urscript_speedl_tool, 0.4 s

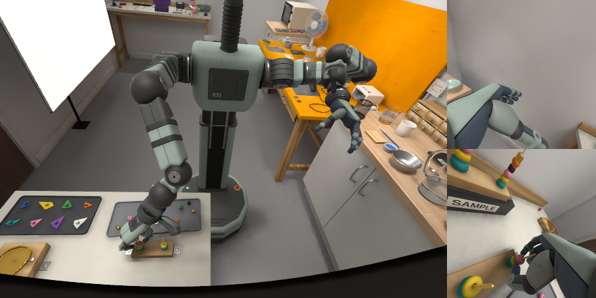R -192 642 255, 1 100 1, -87 1 -50, 12, tips 14 22 90, 14 57 91, 6 36 59, -8 34 53. L 328 332 427, -57 52 -64, -77 -8 63, 81, tips 13 10 103, 18 -89 104, 3 -89 105, -11 -90 102. Base. Camera 682, 6 68 73, 100 -9 0

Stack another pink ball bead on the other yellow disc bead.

speedl(in_tool([-0.028, -0.001, -0.092, 0.00, 0.08, 0.00]), a=5) # right
rq_move(214) # right
set_thumb([0.000, 0.000, 0.000]) # right
set_index([0.000, 0.000, 0.000]) # right
set_middle([0.000, -0.001, 0.003]) # right
set_ring([0.000, 0.001, 0.003]) # right
speedl(in_tool([0.000, 0.000, 0.001, 0.00, 0.00, 0.00]), a=5) # left
rq_move(0) # left
set_thumb([0.000, 0.000, 0.000]) # left
set_index([0.000, 0.000, 0.000]) # left
set_middle([0.000, 0.000, 0.000]) # left
set_ring([0.000, 0.000, 0.000]) # left
set_base([0.000, 0.000, 0.000])
